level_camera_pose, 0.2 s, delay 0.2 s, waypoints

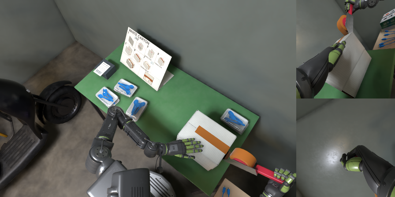R 520 905 115, -2 -81 58, 85 29 43, 0, tips 36 65 102, 21 42 65, 6 40 64, -10 36 61, -23 34 59. L 128 1140 242, 44 90 6, -89 45 -10, 30, tips 56 -104 74, 26 -143 97, 4 -153 102, -18 -145 98, -39 -122 87. Base. Camera 1311, -6 89 46, 100 7 0
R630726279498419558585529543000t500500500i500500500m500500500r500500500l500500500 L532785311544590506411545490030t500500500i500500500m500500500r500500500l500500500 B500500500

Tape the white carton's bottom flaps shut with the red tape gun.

R630727279503416554584531545000t498506497i501504492m500502495r499505489l500506485 L531788310538592505408539489015i500509509m505506506r502504505l499499496
